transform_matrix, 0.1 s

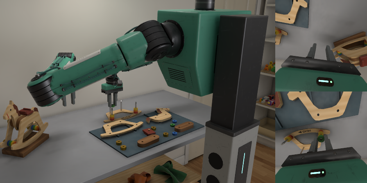R 576 68 104, -1 0 -100, 0 100 0, 24. L 561 334 176, 0 -1 -100, 1 100 -1, 34. Base. Camera -683 951 673, 73 -61 -31, -64 -77 2
right matrix: -1.000 0.003 -0.009 0.576 0.003 1.000 0.000 0.068 0.009 0.000 -1.000 0.104; gripper: 0.024
left matrix: -1.000 0.005 -0.002 0.561 0.005 1.000 -0.008 0.334 0.002 -0.008 -1.000 0.176; gripper: 0.034
base: 0.000 0.000 0.000

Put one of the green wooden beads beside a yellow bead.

right matrix: -1.000 0.004 -0.003 0.584 0.004 1.000 0.000 0.066 0.003 0.000 -1.000 0.103; gripper: 0.014
